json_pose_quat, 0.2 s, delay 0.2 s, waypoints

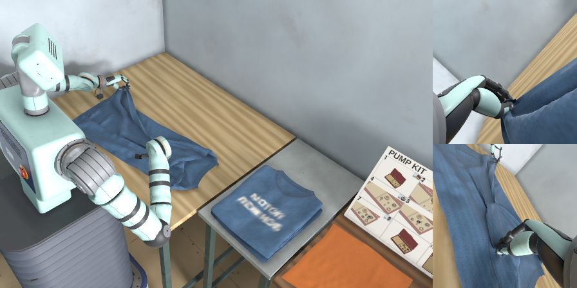R 396 -88 45, 0 0 -100, 79 61 0, 0, tips 13 36 106, 19 42 106, 6 42 107. L 567 428 42, 57 -10 -82, -81 13 -57, 0, tips 15 -36 103, 19 -48 105, 4 -45 105. Base. Camera -218 -955 1174, 52 50 -69, 73 -69 5
{"right": {"position": [0.396, -0.088, 0.045], "rotation": [0.002, 0.443, 0.896, 0.000], "gripper": 0.000, "thumb": [0.013, 0.036, 0.106], "index": [0.019, 0.042, 0.106], "middle": [0.006, 0.042, 0.107]}, "left": {"position": [0.567, 0.428, 0.042], "rotation": [0.194, -0.616, 0.728, -0.231], "gripper": 0.000, "thumb": [0.015, -0.036, 0.103], "index": [0.019, -0.048, 0.105], "middle": [0.004, -0.045, 0.105]}, "base": [0.000, 0.000, 0.000]}

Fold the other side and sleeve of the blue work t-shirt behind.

{"right": {"position": [0.395, -0.088, 0.045], "rotation": [-0.001, 0.448, 0.894, 0.000], "thumb": [0.015, 0.060, 0.094], "index": [0.016, 0.028, 0.099], "middle": [0.004, 0.032, 0.101]}, "left": {"position": [0.579, 0.444, 0.041], "rotation": [0.190, -0.620, 0.727, -0.226], "thumb": [0.015, -0.050, 0.096], "index": [0.017, -0.037, 0.100], "middle": [0.004, -0.041, 0.103]}, "base": [0.000, 0.000, -0.001]}
